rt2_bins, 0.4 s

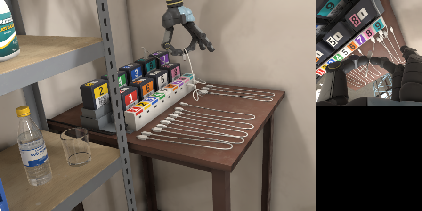R 666 -338 183, -9 -6 -99, -71 -69 11, 4, tips 0 -15 159, 30 94 176, 0 12 160, -30 102 174. Base. Camera 191 823 484, 43 -82 -37, -90 -43 -9

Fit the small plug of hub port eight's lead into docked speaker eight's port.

0 138 110 138 139 126 76 255 128 128 128 128 128 128 128 128 128 128 128 128 128 128 128
